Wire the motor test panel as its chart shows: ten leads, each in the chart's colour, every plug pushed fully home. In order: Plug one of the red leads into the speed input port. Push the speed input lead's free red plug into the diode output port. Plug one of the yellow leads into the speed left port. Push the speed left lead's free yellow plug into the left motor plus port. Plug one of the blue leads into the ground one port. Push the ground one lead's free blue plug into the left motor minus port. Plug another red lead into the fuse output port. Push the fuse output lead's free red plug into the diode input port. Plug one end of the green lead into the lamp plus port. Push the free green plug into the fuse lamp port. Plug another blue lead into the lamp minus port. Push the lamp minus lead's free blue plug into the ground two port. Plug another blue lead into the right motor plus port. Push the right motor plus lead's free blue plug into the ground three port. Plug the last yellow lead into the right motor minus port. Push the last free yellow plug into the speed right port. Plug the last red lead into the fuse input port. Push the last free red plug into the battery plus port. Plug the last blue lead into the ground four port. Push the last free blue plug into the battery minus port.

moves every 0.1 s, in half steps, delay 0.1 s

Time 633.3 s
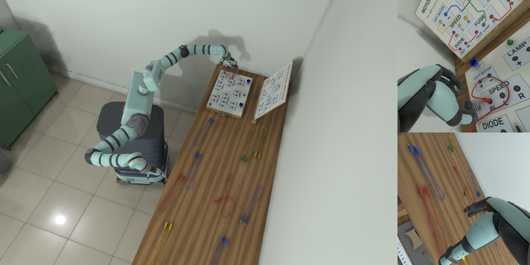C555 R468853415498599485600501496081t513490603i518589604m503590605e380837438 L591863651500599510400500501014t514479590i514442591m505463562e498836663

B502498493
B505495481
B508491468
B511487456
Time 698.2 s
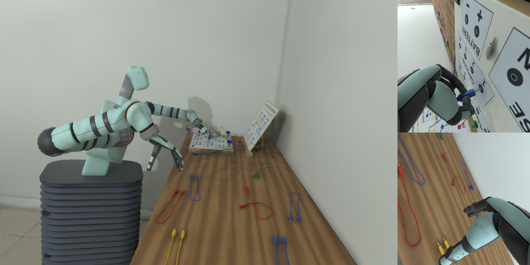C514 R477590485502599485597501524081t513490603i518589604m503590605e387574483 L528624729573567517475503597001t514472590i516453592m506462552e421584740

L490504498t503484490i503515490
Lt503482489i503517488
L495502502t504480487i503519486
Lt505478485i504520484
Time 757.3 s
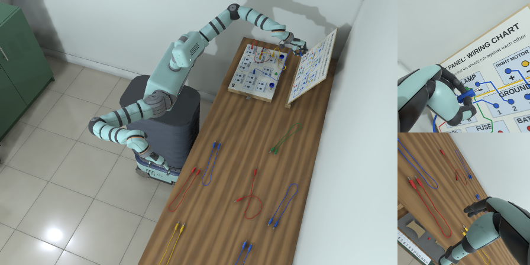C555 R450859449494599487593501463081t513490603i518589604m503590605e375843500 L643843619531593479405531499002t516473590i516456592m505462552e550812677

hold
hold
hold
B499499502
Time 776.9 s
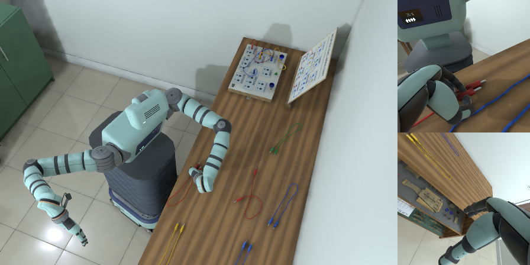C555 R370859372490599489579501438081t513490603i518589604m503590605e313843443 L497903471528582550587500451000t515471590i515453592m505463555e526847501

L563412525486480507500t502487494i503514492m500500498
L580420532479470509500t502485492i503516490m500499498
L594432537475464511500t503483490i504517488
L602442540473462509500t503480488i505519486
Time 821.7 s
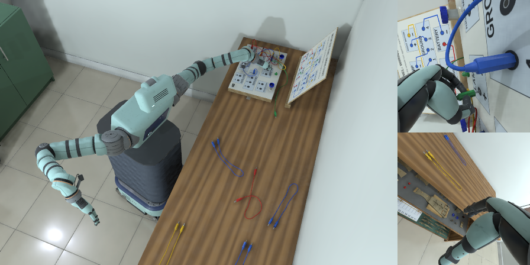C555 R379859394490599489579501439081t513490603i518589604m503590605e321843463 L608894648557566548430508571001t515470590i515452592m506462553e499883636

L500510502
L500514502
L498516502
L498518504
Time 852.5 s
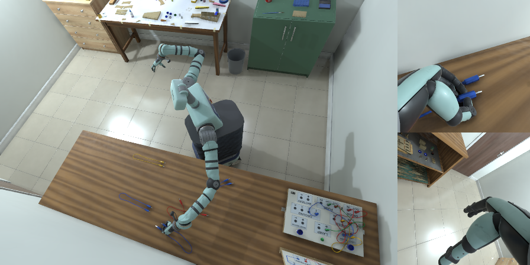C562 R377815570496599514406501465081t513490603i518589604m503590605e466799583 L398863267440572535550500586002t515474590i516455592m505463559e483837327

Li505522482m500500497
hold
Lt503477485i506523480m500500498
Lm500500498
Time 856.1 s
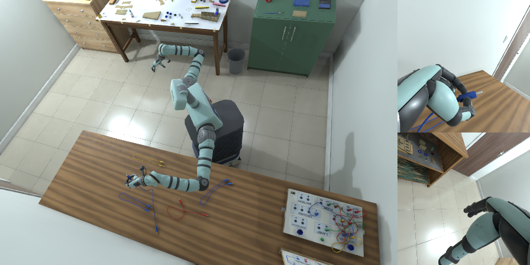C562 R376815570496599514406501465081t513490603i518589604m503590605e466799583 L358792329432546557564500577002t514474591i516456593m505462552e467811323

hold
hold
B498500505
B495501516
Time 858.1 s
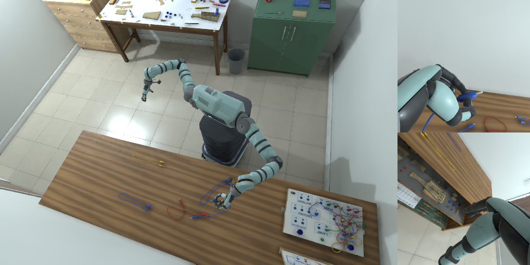C562 R361815499488599509444501417081t513490603i518589604m503590605e426799561 L487792292411546506507500600002t514474591i516456593m505462552e579811350

hold
hold
hold
hold
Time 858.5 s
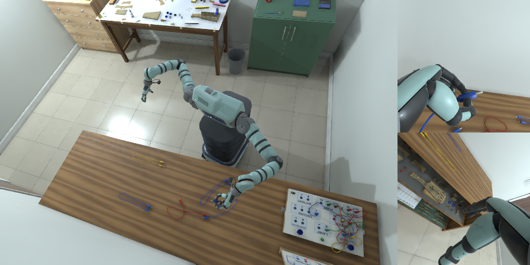C562 R361815499488599509444501417081t513490603i518589604m503590605e426799561 L487793292412546506507500600002t514474591i516456593m505462552e580811351

hold
hold
hold
hold
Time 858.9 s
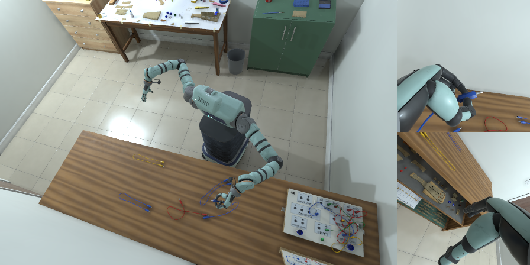C562 R361815499488599509444501417081t513490603i518589604m503590605e427799561 L487793292412546506507500600002t514474591i516456593m505462552e580811351

hold
hold
L483486510500502502500
L461472519501504506500
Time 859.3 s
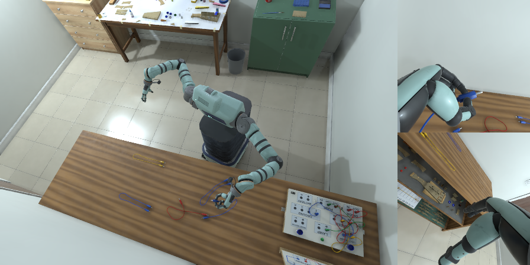C562 R361815499488599509444501417081t513490603i518589604m503590605e427799561 L486792293411546507507500600002t514474591i516456593m505462552e579811351

L438458528501504510500
L419448536500506512500t503486493m500500501
L412442541500508512500t503484492i503516488
L412440541502506512500t503481490i504518486
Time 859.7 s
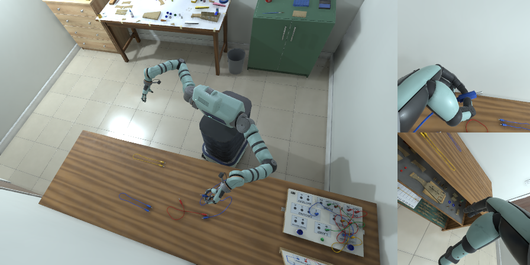C562 R361815499488599509444501417081t513490603i518589604m503590605e427799561 L471783299409539511512500599002t514474591i516456593m505462552e570810346

L412440539502506514500t504479488i505520484
L414440537502508514500t504478487i505521482
L414436537502508514500t504476485i506522480
L414436537502508514500
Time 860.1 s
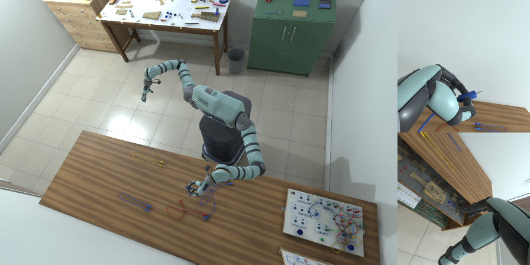C562 R361815499488599509444501417081t513490603i518589604m503590605e427799561 L450770308406530517518499598002t514474591i516456593m505462552e552806341

L417434535502508514500
L419428534502506514500t504476484
L423424532502506514500
L428420529502508514500
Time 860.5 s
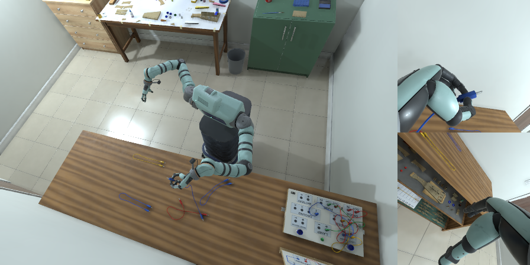C562 R361815499488599509444501417081t513490603i518589604m503590605e427799561 L431754315405520523524500597002t514474591i516456593m505462552e532799341

L436414526502506512500
L445408523502506512500
L461410517502504512500
L477418509503502508500
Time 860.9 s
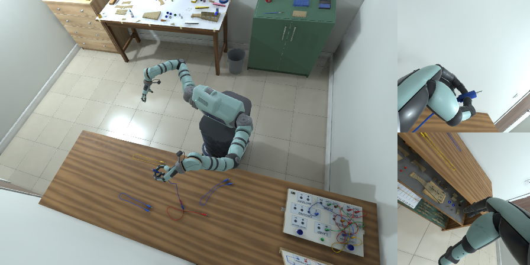C562 R361815499488599509444501417081t513490603i518589604m503590605e427799561 L416735321405512530530500595002t515473591i516455593m505462552e514786348

L492436503
L502458500
L504478499
L504492499t503480487i505520483
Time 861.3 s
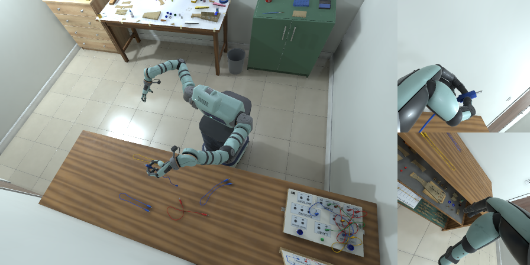C562 R361815499488599509444501417081t513490603i518589604m503590605e427799561 L413723323405509531531500595002t515473591i516455593m505462552e507775356

L504498499500498502500t503484491i504517487m500500499
Lt502488494i503513491
hold
hold
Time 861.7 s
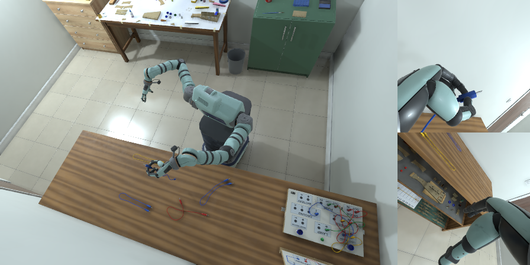C562 R361815499488599509444501417081t513490603i518589604m503590605e427799561 L413723322405509530530500595002t515474591i516455593m505462552e507774356

hold
L506496501
L508496499
hold
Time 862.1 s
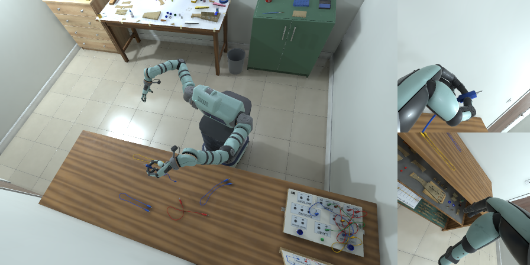C562 R361815499488599509444501417081t513490603i518589604m503590605e427799561 L414723322405509530530500595002t515474591i516456593m505462551e507774356

hold
hold
hold
hold
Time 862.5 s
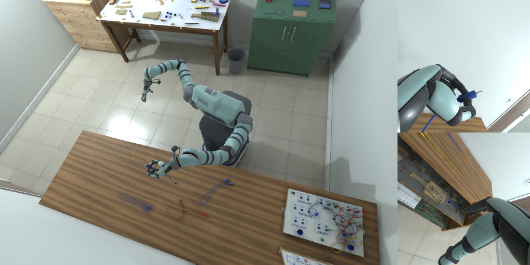C562 R361815499488599509444501417081t513490603i518589604m503590605e427799561 L414723322405509530530500595002t515474591i516456593m505462551e507774356

hold
L523492497
L546488490
L569482481
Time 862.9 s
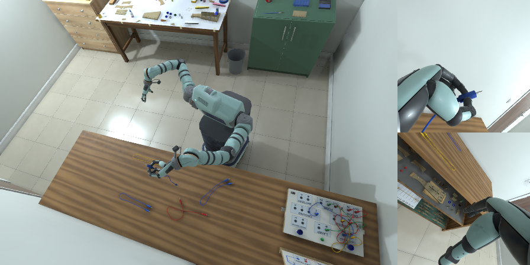C562 R361816499489599509444501417081t513490603i518589604m503590605e427799561 L417722321405509530530500595002t515474591i516456593m505462551e508774355

L584480477
L577484480500502500500m500500501
L556488485t502485492i503515489
L529492494t502485493i503514490
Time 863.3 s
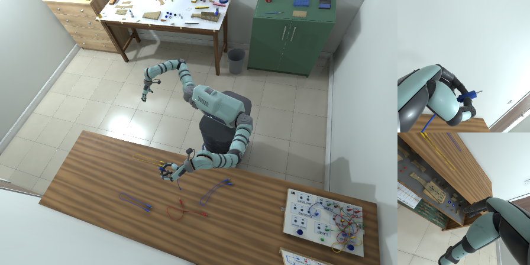C562 R361815499488599509444501417081t513490603i518589604m503590605e427799561 L433719316405508530530500595002t515474591i516456593m505462552e517776350

L510496499t502487494i503513491
hold
hold
hold
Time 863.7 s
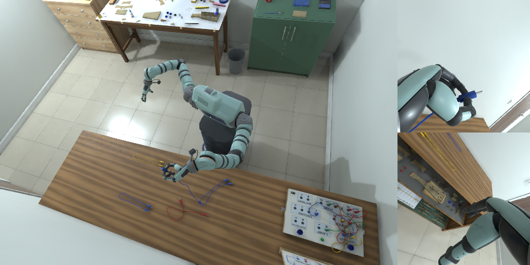C562 R361815499489599509444501417081t513490603i518589604m503590605e427799561 L434719316405509530530500595002t515474591i516456593m505462552e519776350

hold
hold
B499501500
B495508500
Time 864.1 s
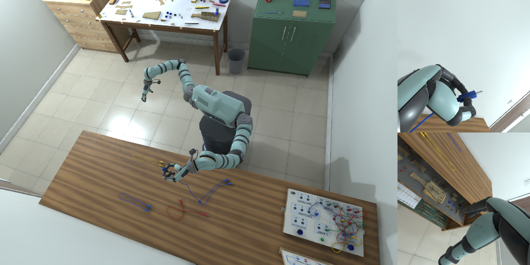C562 R361815499488599509444501417081t513490603i518589604m503590605e427799561 L434719316405509530530500595002t515474591i516456593m505462552e519776350

L506496503 B488519500
B480530500
B474539500
B471545499
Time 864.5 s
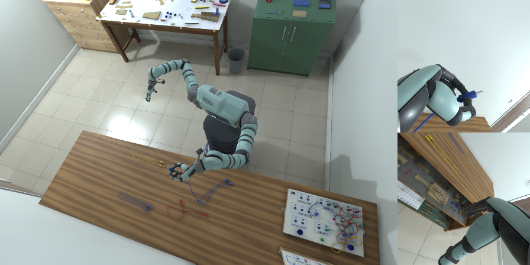C562 R372816499489599509444501417081t513490603i518589604m503590605e437799561 L446719316405509530530500595002t515474591i516456593m505462552e529776349

B470548499
B470547499
B473541500
B478533500
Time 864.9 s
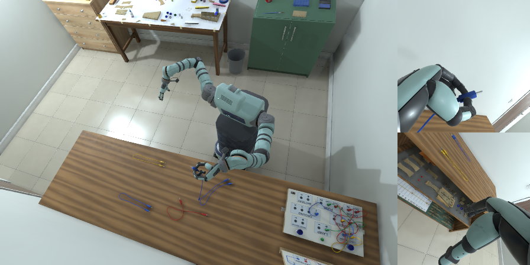C562 R398815499488599509444501417081t513490603i518589604m503590605e461799561 L471719316405508531531500595002t515474591i516456593m505462552e553776349

B485523500
B493511500
hold
hold
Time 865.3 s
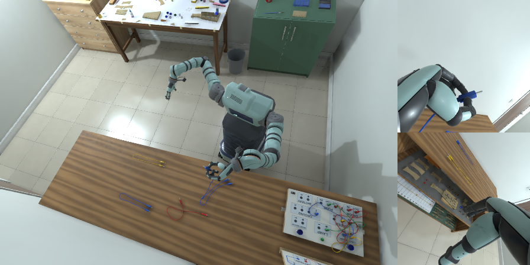C562 R408815499488599509444501417081t513490603i518589604m503590605e473799561 L482719315405508530531500595002t515474591i516456593m505462552e565776350

hold
hold
hold
hold
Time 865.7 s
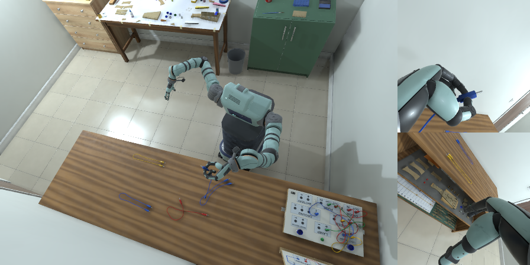C562 R407815499488599509444501417081t513490603i518589604m503590605e473799561 L480719316405509530531500595002t515474591i516456593m505462552e566776349

hold
hold
hold
hold
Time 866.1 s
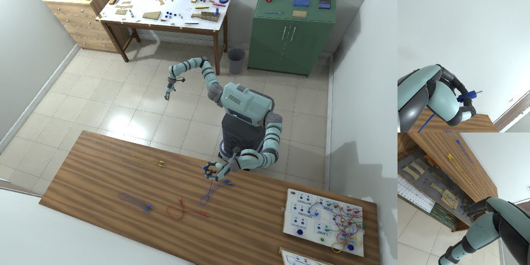C562 R407816499489599509444501417081t513490603i518589604m503590605e473799561 L480719316405509530531500595002t515474591i516456593m505462552e566776349

hold
hold
hold
hold
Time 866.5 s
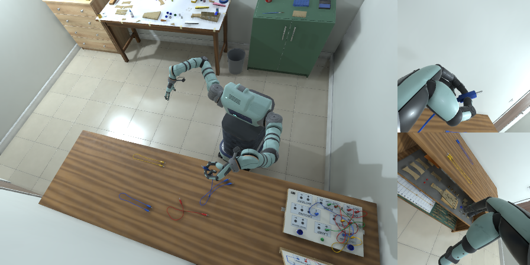C562 R407815499488599509444501417081t513490603i518589604m503590605e473799561 L480719316405509530531500595002t515474591i516456593m505462552e566776349

L521496497
L540494491
L561494484
L575496480
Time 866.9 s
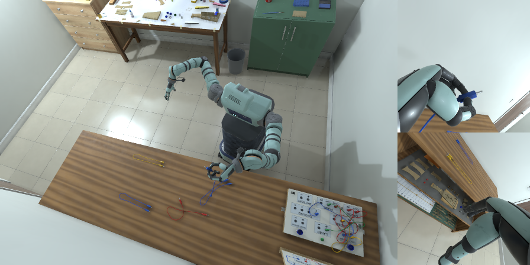C562 R407815499489599509444501417081t513490603i518589604m503590605e473799561 L486718314405509530530500595002t515474591i516456593m505462552e568776348

L573504481
L560514486500500500500t502485493i503515489
L540520491t502483491i504517487
L519520496t503480489i505519485
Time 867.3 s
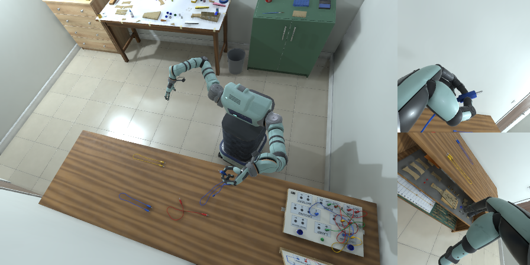C562 R407815499488599509444501417081t513490603i518589604m503590605e473799561 L500721310405508530530500595002t515474591i516456593m505462552e578780345

L508510501t503481489i504518485
Lt502485493i503515489
Lt502487494i503513491
hold
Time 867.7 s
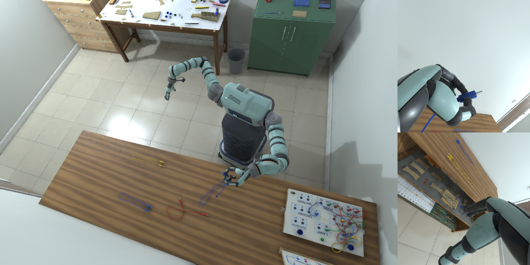C562 R407815499488599509444501417081t513490603i518589604m503590605e473799561 L501723310405509530530500595002t514474591i516456593m505462552e580783344

hold
hold
hold
L502496500
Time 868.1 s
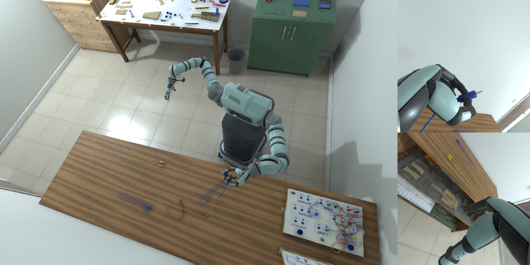C562 R407815499488599509444501417081t513490603i518589604m503590605e473799561 L501723310405509530530500595002t514474591i516456593m505462552e580783344

hold
L502498502
hold
hold
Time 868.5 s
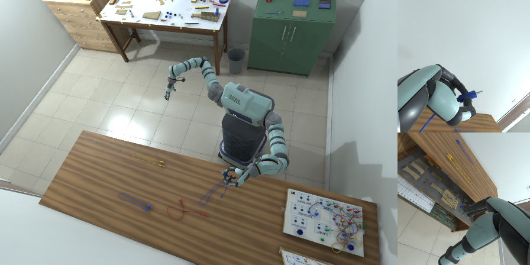C562 R407815499488599509444501417081t513490603i518589604m503590605e473799561 L501723310405509530530500595002t514474591i516456593m505462552e580783344

hold
hold
hold
hold
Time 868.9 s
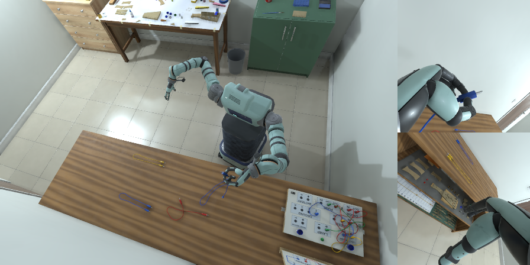C562 R407815499488599509444501417081t513490603i518589604m503590605e473799561 L501723310405509530530500595002t514474591i516456593m505462552e580783344

hold
hold
hold
L521510495500500498500
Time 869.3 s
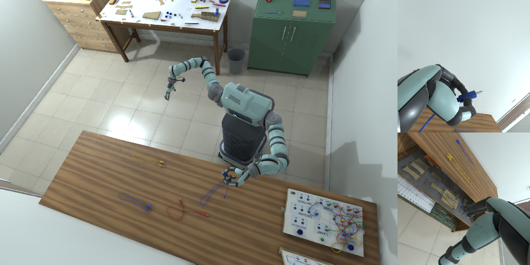C562 R407815499488599509444501417081t513490603i518589604m503590605e473799561 L501723310405509530530500595002t514474591i516456593m505462552e580783344

L540524487499500494500
L564538476493504479500
L583550469487508464500
L591556468483508457500t502485492i503515489
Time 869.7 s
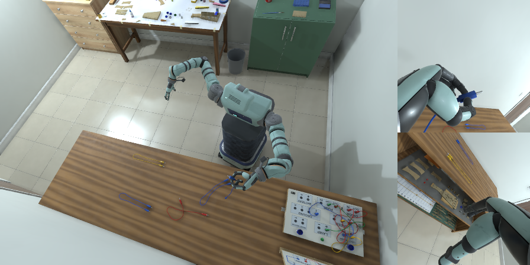C562 R407815499488599509444501417081t513490603i518589604m503590605e473799561 L511731306407521531532500595002t514474591i516456593m505462552e586785343

L593560468484508455500t503483491i504517487
L593562466484510455500t503480489i505519485
L593564466483510457500t503478487i505520483
L591564466483508457500t504477486i506521481
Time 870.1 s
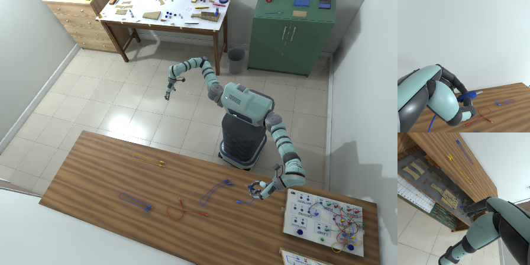C562 R407815499488599509444501417081t513490603i518589604m503590605e473799561 L532746298422553532538500592002t514474591i516456593m505462552e595783344

L591564466481506457500t504476485i506522480
L591564470481508459500t504476484
L591564470481508461500
L591566468481508461500
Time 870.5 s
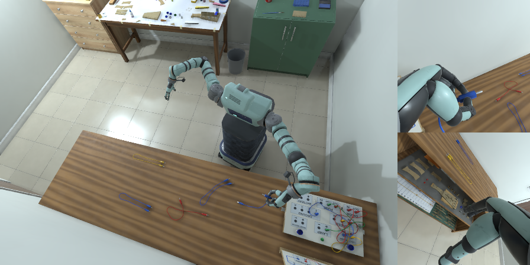C562 R407815499488599509444501417081t513490603i518589604m503590605e473799561 L553762290444578527544500590002t514474591i516456593m505462552e602783345

L589566467481508459500
L587566469479506461500
L587568471479506463500
L589568471479508461500
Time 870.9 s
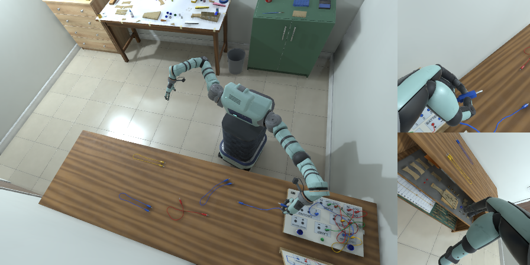C562 R407815499488599509444501417081t513490603i518589604m503590605e473799561 L574779282471594516549501587002t515473591i516456593m505462552e610787346

L589568469477508461500
L587570469477508463500
L587570471477508463500
L586572473475508462500t503478486i505521482
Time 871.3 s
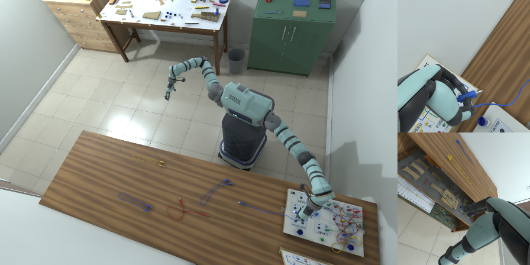C562 R407815499488599509444501417081t513490603i518589604m503590605e473799561 L594795274500600500555500584002t515473591i516456593m505462552e619795348

L586572473473508462500
L586574473473508462500t503482489i504518486e551548529
L584576473473508462500t503484491i504516488
L582580473471508460500t503482489i504518486
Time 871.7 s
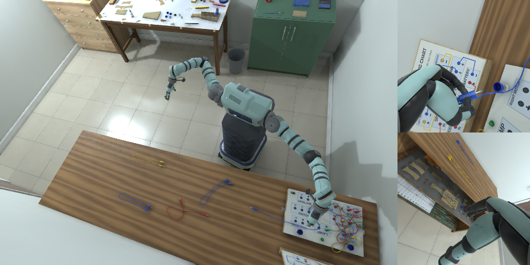C562 R408815499488599509444501417081t513490603i518589604m503590605e473799561 L615812267528594479560500580002t514473591i516456593m505462552e632804354

L580580474469508460500t503480488i505519484
L567572481469508464500t503478486i505521482
L550560486474506468500t504476484i506522480
L533546492483504480500
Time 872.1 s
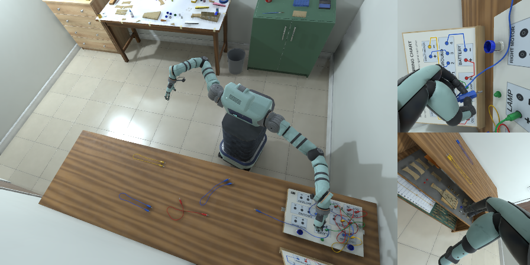C562 R408815499488599509444501417081t513490603i518589604m503590605e473799561 L631829261550575457565500576002t515473591i516456593m505462552e642815362

L517532496489502489500
L506514501t503479488i505520484
L502502502t502483491i504516488m500500499
L502496502500500500500t501488493i503513491
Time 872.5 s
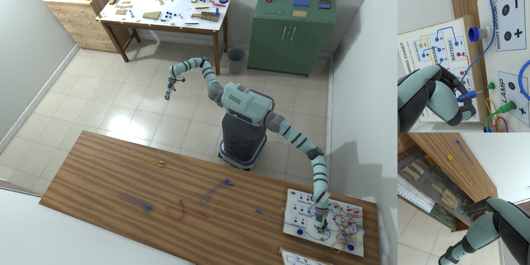C562 R408815499488599509444501417081t513490603i518589604m503590605e473799561 L635834259555567451566500575002t515473591i516456593m505462552e644821366

L500496502
hold
hold
L499496504
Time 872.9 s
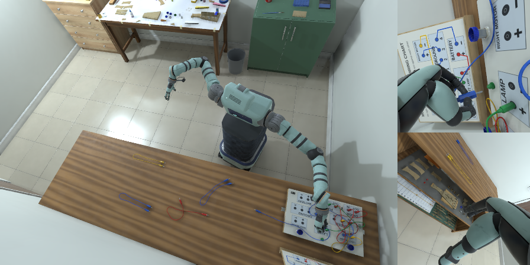C562 R408815499488599509444501417081t513490603i518589604m503590605e473799561 L635835259555567451566500575002t515474591i516456593m505462551e644821366

L497496504
hold
hold
hold
